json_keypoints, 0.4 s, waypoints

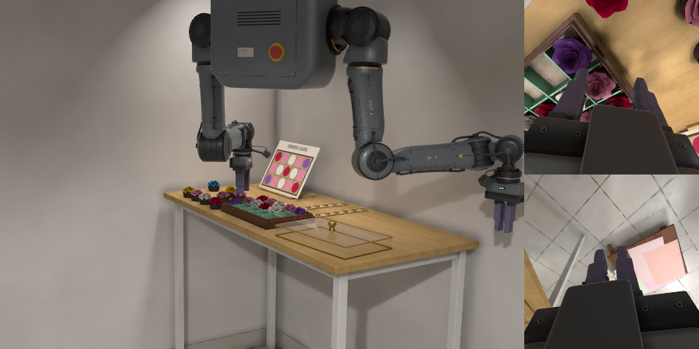R 201 -590 887, 0 0 -100, -28 -96 0, 16. L 393 359 855, 0 -1 -100, 95 30 0, 60. Base. Camera -1572 -919 1299, 84 51 -16, 52 -85 1
{"right": {"points": [200.2, -590.3, 1006.6, 205.6, -573.1, 886.6, 195.6, -607.7, 886.6]}, "left": {"points": [393.1, 359.9, 974.7, 430.8, 371.1, 854.6, 355.0, 347.1, 854.9]}, "base": [0.0, 0.0, 0.000]}

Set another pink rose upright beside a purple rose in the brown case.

{"right": {"points": [200.1, -590.1, 1006.5, 205.7, -573.0, 886.5, 195.6, -607.6, 886.5]}, "left": {"points": [450.9, 486.4, 972.0, 488.7, 498.4, 852.0, 412.8, 474.3, 852.1]}}
